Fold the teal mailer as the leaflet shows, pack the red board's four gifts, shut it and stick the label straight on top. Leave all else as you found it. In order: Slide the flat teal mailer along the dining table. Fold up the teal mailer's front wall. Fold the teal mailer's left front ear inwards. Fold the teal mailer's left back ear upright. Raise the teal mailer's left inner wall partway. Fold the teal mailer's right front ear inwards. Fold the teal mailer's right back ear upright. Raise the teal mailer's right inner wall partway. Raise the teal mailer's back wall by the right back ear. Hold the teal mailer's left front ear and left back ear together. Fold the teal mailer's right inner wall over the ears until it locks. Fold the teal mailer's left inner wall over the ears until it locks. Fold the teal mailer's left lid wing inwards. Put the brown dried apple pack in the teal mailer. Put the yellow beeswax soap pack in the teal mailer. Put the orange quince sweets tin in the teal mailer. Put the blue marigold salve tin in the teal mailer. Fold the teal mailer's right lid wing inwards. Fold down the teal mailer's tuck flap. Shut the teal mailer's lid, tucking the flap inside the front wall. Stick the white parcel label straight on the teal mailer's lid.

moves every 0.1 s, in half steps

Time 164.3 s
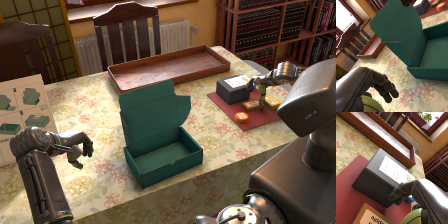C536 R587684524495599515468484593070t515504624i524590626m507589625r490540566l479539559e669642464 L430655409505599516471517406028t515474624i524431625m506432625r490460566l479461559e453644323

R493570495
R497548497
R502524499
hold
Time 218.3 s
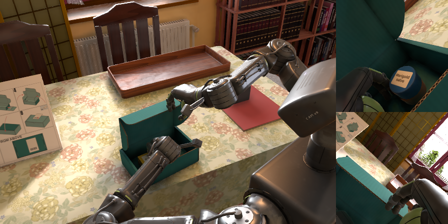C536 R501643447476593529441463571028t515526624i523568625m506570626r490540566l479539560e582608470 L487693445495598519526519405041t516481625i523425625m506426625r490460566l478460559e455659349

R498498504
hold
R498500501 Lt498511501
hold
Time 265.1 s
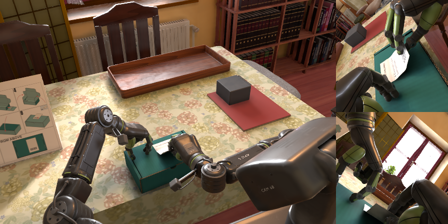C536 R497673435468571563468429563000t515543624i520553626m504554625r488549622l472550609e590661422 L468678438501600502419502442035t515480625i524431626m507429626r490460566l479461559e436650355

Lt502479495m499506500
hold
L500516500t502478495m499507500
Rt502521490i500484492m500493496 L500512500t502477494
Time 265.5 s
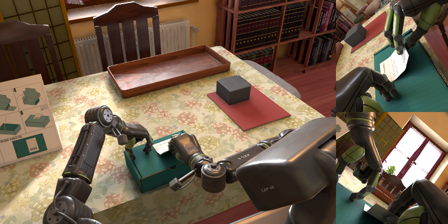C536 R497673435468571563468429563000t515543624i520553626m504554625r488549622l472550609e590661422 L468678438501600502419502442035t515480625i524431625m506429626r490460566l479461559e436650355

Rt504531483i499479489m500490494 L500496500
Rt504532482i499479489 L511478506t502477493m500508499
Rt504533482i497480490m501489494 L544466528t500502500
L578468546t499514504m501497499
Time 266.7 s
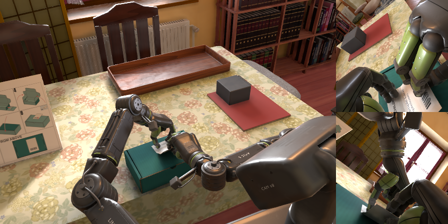C536 R497673436468571563467429563000t514541624i522555625m505557625r488551622l472552609e590660422 L487678451500600500419500441029t515475624i524431625m506432624r490460566l479461559e449648369

R498494504t501483499i500516500m500514500r500516500l499517500 Li500499501m500498502
Rt501481499i499512500m499510500r500513500l500512500
R503498495t501482499m499506500r500508499l500508500
R507500483t501489499r500506500l501506500 L499510498t501501500
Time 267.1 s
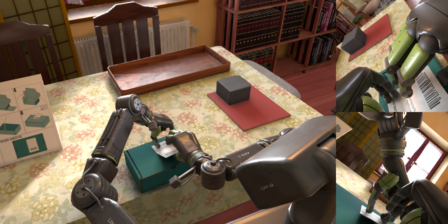C536 R497673437468571563467429563029t515523623i521567625m504567625r488564621l472566609e590660422 L488678451500600500419500441029t515476624i524432625m506432625r490460566l479461559e449648369

R513500473 Lm500496501
R518500463t501496500e500502500
R520502459t501498500r500501500l500501500e497502500 L497510497t499500500
R520502459t500500501e496506498 Lm500497501
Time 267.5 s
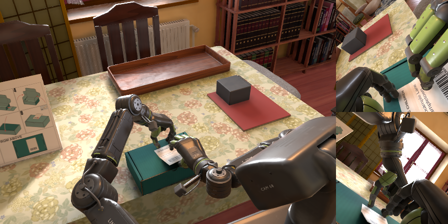C536 R500674430468570563467429562033t516520623i521567625m504567625r488568622l473570609e590661422 L487678451500600501419500441030t516476624i524432625m506430625r490460566l479461559e449648369

R521498457t500502501e495506497 Li500498500
R521496463t499505501e495504497
R513498478t499506501e496502498
Lm501498502
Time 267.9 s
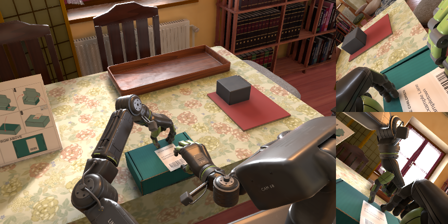C536 R503673423468570563467429562029t515523624i521567625m504567625r488568622l473570609e589662422 L487678451500600501419501441030t515476624i524431625m506430625r490460566l479461559e449648369

Rt500503500 Li500498501
hold
R502502499 L497504497i500498501
R505514493 L497484497
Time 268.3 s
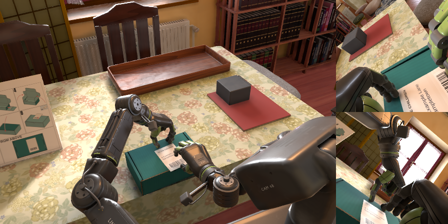C536 R503674423468571563467429563026t515526624i521568625m504567625r488568622l473570609e589662422 L487678451500600500419500441031t515476624i524430626m507430626r490460566l479461559e449648369

R508528491 L489464494i500498500m500498501
R506532495 L457464482i500501499m499500499
R501526502 L420480469m499502499
R494516511 L402492464
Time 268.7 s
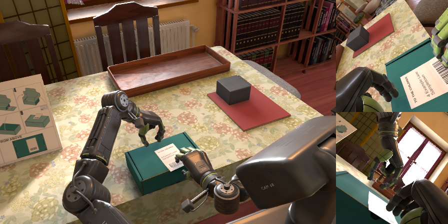C536 R504680423468571563467429563026t515526624i521568625m504567625r488568622l473570609e590666420 L475672447500600500419500441031t515476624i524430625m506430626r490460566l479461559e445646366

R489506518 L409494466e463492464
R490500522 L447494480e479490479
R492496521e501490504 L486494493e496498495
R494496521e500490503
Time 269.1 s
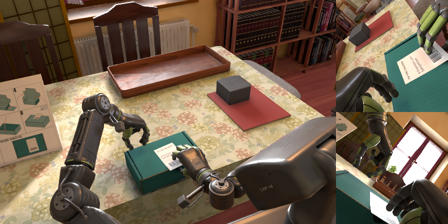C536 R501681427468571563467429563027t515525624i521568625m504567625r488568622l472570609e591665421 L465672443500600500419500441030t515476624i524431625m506431626r490460566l479461559e440645361

R491498524e501494502
R490498522e501496502
R490498519t500502500e501496502
R496498511t501503500
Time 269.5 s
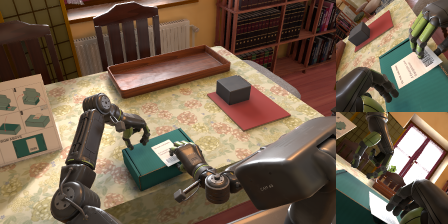C536 R499681432468571563467429563028t515525624i521568625m504567625r488568622l473570609e591664421 L465672443500600500419500441030t515476624i524431625m506431626r490460566l479461559e440645361

L502498499
hold
R502498499
hold
Rt500502499
R500498497
R502496496
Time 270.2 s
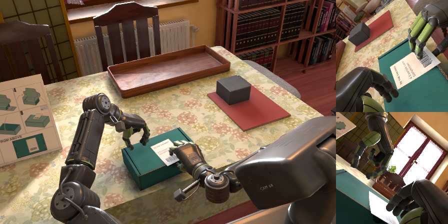C536 R499681432468571563467429563026t515526624i521568625m504567625r488568622l472570609e591664421 L465672443500600500419500441030t515476624i524431625m506431626r490460566l479461559e440645361

hold
hold
Rt500499500 L503500497
R500498497498490501500 L500516494500496500500
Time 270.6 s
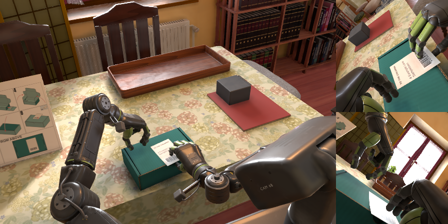C536 R499681432468571563467429563025t515527624i521568625m504567625r488568622l472570609e591664421 L465672443500600500419500441030t515476624i524431625m506431626r490460566l479461559e440645361

R500496494498480501500 L501534492500494500500
R502496496500484500500 L501534492500496500500
R502496499 L502524493500496500500
R500492500 L500512494
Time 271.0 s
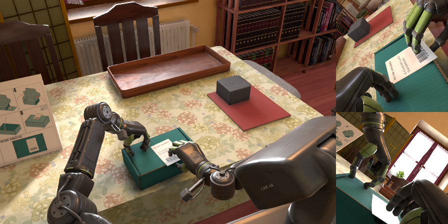C536 R499680431462571559461430559026t515526624i521568625m504567625r488568622l472570609e596663422 L465678442500600501422500438030t515476624i524431625m506431625r490460566l479461559e438649358

R500486503
R498484504 Lm501500500
R500484503
R498484501e498486504
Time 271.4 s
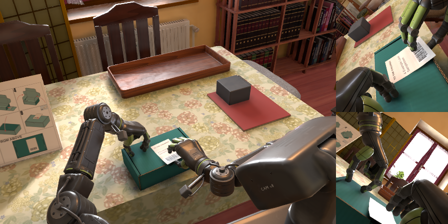C536 R498677432462571559461430559027t515526624i521568625m504567625r488568622l472570609e596662422 L465678442500600501422500438030t515475624i524430625m506430625r490460566l479461559e438649358

R498484504t500501501
R498484507 Lm500500501
R497486508t500501500
R495486512 Lt500501501
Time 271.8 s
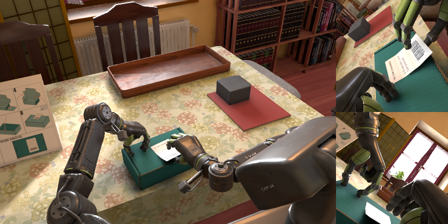C536 R498675433462571559461430560027t515525625i521568625m504567625r488568622l472570609e595659423 L465678442500600501422500438030t515475624i524430625m506431625r490460566l479461559e438649358

R492488512
R492488512
R495488512 Lm500500501
R498492507
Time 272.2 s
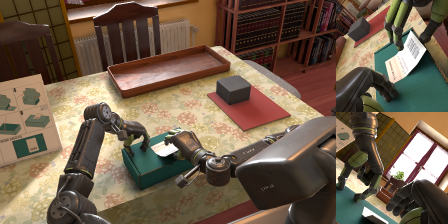C536 R496672436462571559461430560026t515526624i521568625m504567625r488568622l472570609e595658423 L465678442500600500422500438029t515475625i524430625m506431625r490460566l479461559e438649358

hold
hold
Rt500504500i500495500m500495500r500495500l500495500
R503500497 Lt500502500
R503502497t500504500i500495500m500495500r500495500l500495500
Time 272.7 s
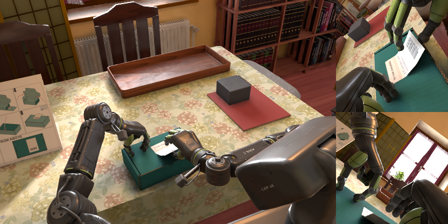C536 R496672436462571559461430560022t515528624i521565625m504565625r488566622l472568609e595658423 L465678442500600501422500438029t515475625i524430625m506431625r490460566l479461559e438649358

R503502497t500504500i500495500m500495500r500495500l500495500
R502502496t500504500i500495500m500495500r500495500l500495500 Lm500499501
Rt500504500i500495500m500495500r500495500l500495500
R502500496t500504500i500494500m500495500r500495500l500495500
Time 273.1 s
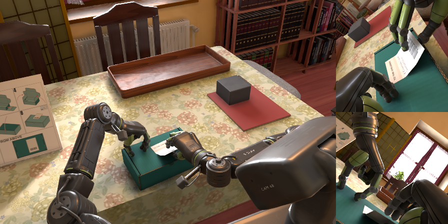C536 R496673436462571559461430559010t515533624i521558626m504558625r488559622l472560609e595659423 L465678442500600501422500438030t515476624i524430625m506431625r490460566l479461559e438649358

R505500496t500504500i500495500m500495500r500495500l500495500
R505502496t500504500i500494500m500495500r500495500l500495500
R503502497t500504500i500495500m500495500r500495500l500495500
Rt500504500 Lm500498501
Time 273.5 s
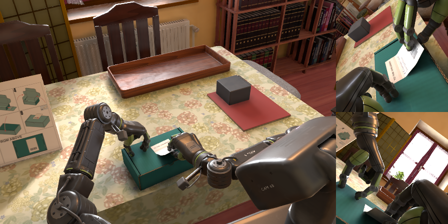C536 R497674435462571559461429559000t515538624i521552626m504552626r488553622l472554609e595659423 L465678442500600501422500438030t515476624i524430625m506431625r490460566l479461559e438649358

Rt500505500
Rt500502499i500497499r500496500l501497500
Rt500508497i499493498m500497498r500496500l501496500
R498488501t501514494i499490496m500495497
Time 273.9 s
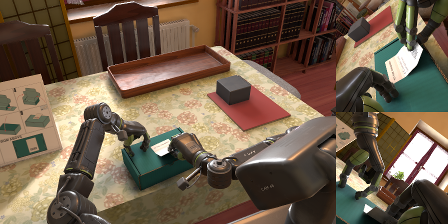C536 R497674435462571559461430559000t515538625i521551626m504551626r488549622l472551610e595659423 L465678442500600501422500438030t515475624i524430625m506431625r490460566l479461559e438649358

R497478505496500498500t502518493i499489496m500495497e495480504 Lm500498502
R494476511490500495500i499491496e494472505
R494474511488500492500t502519493
R494474508485500489500
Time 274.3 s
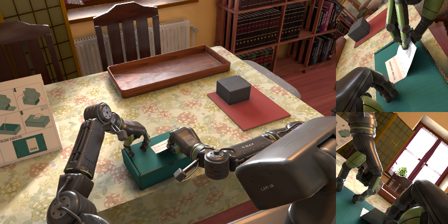C536 R495670438464576555459435564000t515539624i521549625m504550625r488547622l473549609e594655424 L465678442500600501422501438030t515476624i524430625m506431625r490460566l479461559e438649358

R495470507486500491500
R492454515499502498500
R487444527509504508500t502517493
R477450541515506511500e484478500 Lm500497501
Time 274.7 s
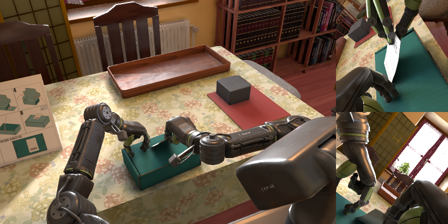C536 R493662441466577554459437566000t515539624i521549625m504550625r488547622l473549609e592650424 L465678441500600501422501438030t515476624i524430625m506431625r490460566l479461559e438649358

R476462545515508508500
R476486540511508506500
R484510527507506505500
R503530497504504502500
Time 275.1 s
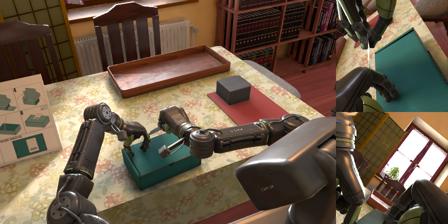C536 R488658450466571561466430563000t515539624i521548625m504550625r488547622l473549609e588649424 L465678441500600501422501438030t515476624i524430625m506431625r490460566l479461559e438649358

R519538467 Lm500497502
R524542458
R522544462e511524498
R518548469e507524496
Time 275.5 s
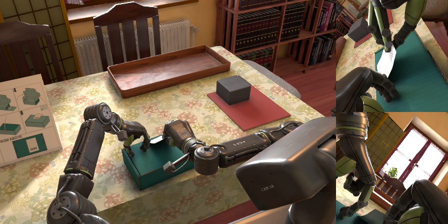C536 R492667443466571562466429562000t515539624i521548625m504550625r488547622l473549609e589655423 L465678441500600501422501438030t515476624i524430625m506431625r490460566l479461559e438649358

R514546474e507526496
R511528485
R505508496
hold
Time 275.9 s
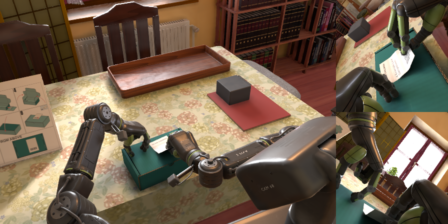C536 R494674439466570562467429562000t515539624i521548625m504550625r488547622l473549609e590658423 L465678441500600501422501438030t515476624i524430625m506431625r490460566l479461559e438649358

Lt500501500
R500498497
R499496496500504500500
R496494495498508501500
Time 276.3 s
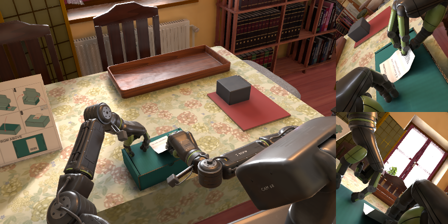C536 R494674439467571563467429563000t515539624i521548625m504550625r488547622l473549609e589658422 L465678442500600501422501438030t515476624i524430625m506431625r490460566l479461559e438649358

R495498497500510500500 Lt499500500
R496502495500508500500
hold
R500498500500502500500
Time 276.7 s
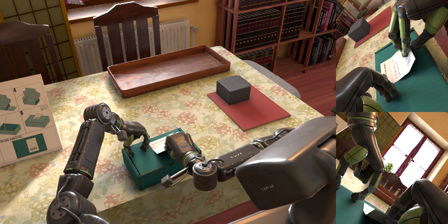C536 R493674438470571564471429564000t515539624i521548625m504550625r488547622l473549609e586659422 L465678441500600501422501438030t515476624i524430625m506431625r490460566l479461559e438649358

hold
R502498499
L499508498
L499492498
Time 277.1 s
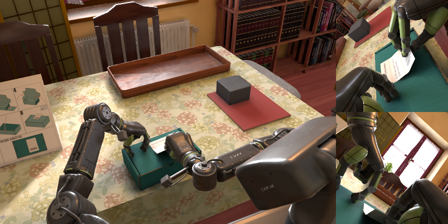C536 R493674438471571564471429565000t515539624i521548625m504550625r488547622l473549609e585659422 L465678441500600501422501438030t515476624i524430625m506431625r490460566l479461559e438649358

L504476502
L531466518t501500500
L560468535m500502499
L575480543
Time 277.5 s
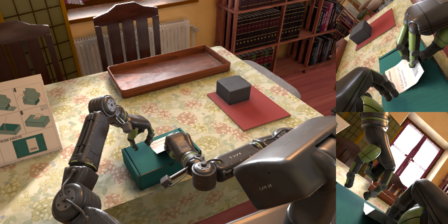C536 R493674438471571564471430565000t515539624i521548625m504550625r488547622l473549609e585659422 L469674444500600500422500438032t515476624i524430625m506428627r490460566l479461559e442646363

L574494542
L559512534m500501499e537494534
L542528524
L523532511
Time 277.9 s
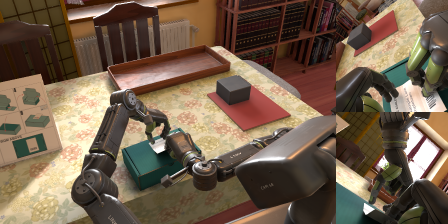C536 R493674438471571564471429565000t515539624i521548625m504550625r488547622l473549609e585659422 L484675453500600499422499438031t515476624i524430625m506430625r490460566l479461559e450645370

L510530502
L504518499
Rt501514495i500495498m501497499 Lt500499500
R498496501t500505499i500498500m500499500
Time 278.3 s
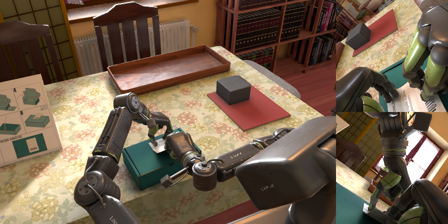C536 R493674438471571564471429565000t515539624i521548625m504550625r488547622l473549609e585659422 L485678454500600500422500438030t515477624i524431625m506432624r490460566l479461559e451647370

R498494504t500499500i500501501m500501500r500501500l500501500 Lt500495499i500501500m500501500r500500499
R498494504t500497500i500504501m499504500r500504500l500504500 Lt501490498i500503499m500503499r500500497l500500497
R498494504t500495500i500506501m500506500r500506500l499505500 Lt501488498i500504499m500504499
R500494503t501484499i499519500m500512499r500519500l500516501 Lt501490498r500500497l501500497
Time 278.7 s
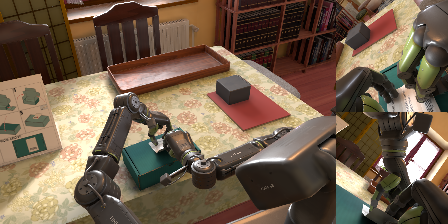C536 R493673439471571564471429565000t514537624i521551626m504552625r488549622l473551609e585659422 L485678454500600500422500438025t515473623i524432625m506433624r490460564l479461558e451647371

R500494503t501483499i499512499m500513500r500516500l500518500 Lt500495499r500500497l501499498
R500494503t501484499i500512499m500511500l500514500 Lt499500500l501499498
R500494503t501490499r500505500l500506499 Lt500502501i500501501m500499501r500500497l500500498
R500492503l500502500 Lt499503501m500498501r499499498l500500498
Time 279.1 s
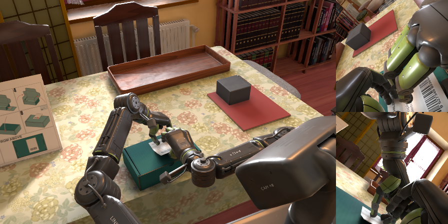C536 R492672440471571564471429565033t515519623i521566625m504567625r488566622l472569610e585658422 L485678454500600500422501438019t516468623i524433624m506435624r491460561l479460555e451647370

Rt500498500 Lt499504501i500500501l500500499
Rt500500501r500501500l500501500 Lm500498501r499499501l500500501
Rt500502501 L496512495t499504501i500498500m500498501r500499502l500500502
Rt500503501 Lt499505501r500500503l500501503
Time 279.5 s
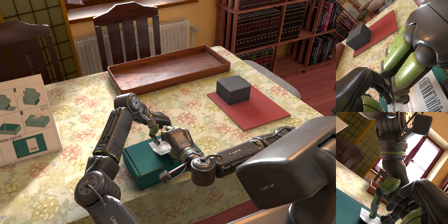C536 R492672441471571564471429565035t515517624i521568625m504567625r488568622l472570609e585658422 L485678454501600501422501438020t516469623i523434625m506434624r490459560l478460555e451647370

Rt500504500 Lm500497501
R500498500t500505500 Li500498501r500500502l501501502
Lt500506501r500500502
Rt500504500
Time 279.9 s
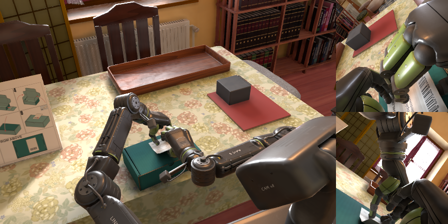C536 R492672441471571564471429565031t515522624i521568625m504567625r488568622l472570609e585658422 L485678454500600501422501438022t515470623i523433625m506434624r490459563l479461557e451647370

Ll500500501
R502498496
R506500489 Lr500500501
R510500481
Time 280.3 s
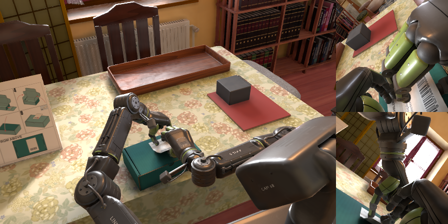C536 R493672440471571564471429565028t515524624i521568625m504567625r488568622l472570609e585658422 L485678454501600501422501438023t516472623i523433625m506433624r490459564l479461558e451647370

R514498474e501496502
R518494463t499499500 Lt499503501
R524492460t499501500
R523492459t499502500
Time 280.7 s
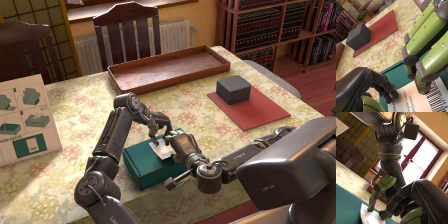C536 R496671434471571564471429564028t515524624i521568625m504567625r488568622l472570609e586658422 L485678454500600501422501438024t516472624i523433625m506433624r490460565l479461558e451647370

R526486456t500502500
R519486464
R511492482
R502498496e498494501
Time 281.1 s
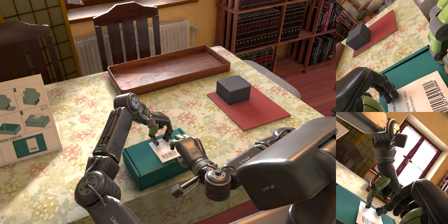C536 R500669426471571564471429564026t515526624i521568625m504567625r488568622l472570609e585659422 L485678454500600501422501438024t516472624i523433625m506433624r490460565l479461558e451647370

Re498492501
hold
hold
R536482519492488494500t500487500i500513500m500513500r500511500l500513500 L498498494
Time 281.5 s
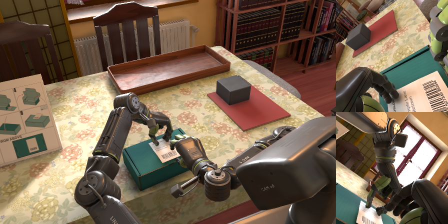C536 R500669426471571564471429565026t515526624i521568625m504567625r488568622l472570609e585658422 L485678454500600500422501438024t516472624i523433625m506433624r490460565l479461558e451647370

R567466540485476486500t500478500i500522500m500521500r500520500l499522499 L498482489
R583460549484470485500m500520500l500519499e648456511 L509474476
R582462548484470485500r500512499e652448497 L519474464t500501500m500499500r500500501l500500501
R580466549483470483500i500503500 L520490459t500501500
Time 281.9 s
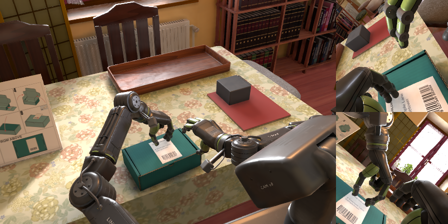C536 R515663436468581549451441564068t515506624i521589625m504589625r487587622l472591609e614649424 L487674450500600500422500438028t515475624i523431626m506431625r490460565l479461558e448646368

R576472553483470483500 L518506463
R574478557483470483500r500501500 L510522478
R574480560483472483500 L503530492
R574478560483472483500 L500520497
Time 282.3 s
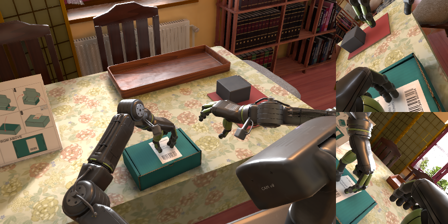C536 R532658447470590531431457558070t515504624i521589625m504590625r487590621l472591609e638642416 L489678445500600500422500438029t515475624i523432625m506431625r490460566l478461559e445650365

R573478559484470485500 L500506497i500499500
R573478559484470485500 L499494496
R566482554484472485500 L502480493
R539486529489482491500 L510472478
